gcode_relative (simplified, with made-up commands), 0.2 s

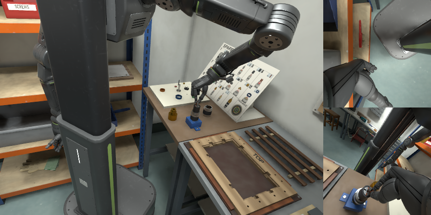R 238 -306 924, -9 -2 -100, -61 80 4, 0, tips 12 29 105, 14 42 105, 6 37 54, -9 35 49, -18 34 44. L -111 273 585, -81 -5 -58, -56 -18 81, 81, tips 13 10 103, 18 -89 104, 3 -90 105, -11 -90 102, -24 -88 86. Base. Camera -521 -512 1375, 75 37 -55, 49 -87 9

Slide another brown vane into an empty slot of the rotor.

T1 G91 G1 X0.0 Y0.0 Z0.0 A0.0 B0.0 C0.0 S6.7
T1 M100 (thumb) 0.9 -2.7 -1.0
T1 M100 (index) -0.7 8.3 -0.5
T1 M100 (middle) 0.0 -1.0 5.1
T1 M100 (ring) 0.2 -1.2 4.2
T1 M100 (little) -0.3 -1.0 2.0
